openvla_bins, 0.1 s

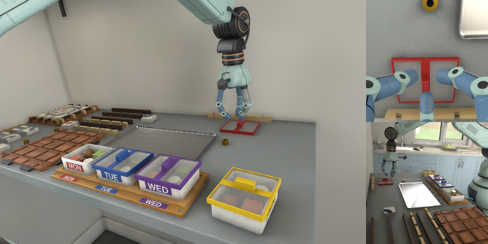R 158 -23 686, 13 92 37, -50 -26 83, 26, tips 0 -21 146, 18 10 147, -18 10 146. Base. Camera 1146, -11 -93 -34

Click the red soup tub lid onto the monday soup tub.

133 128 134 128 128 128 46 128 128 128 128 128 128 128 128 128 128 128 128
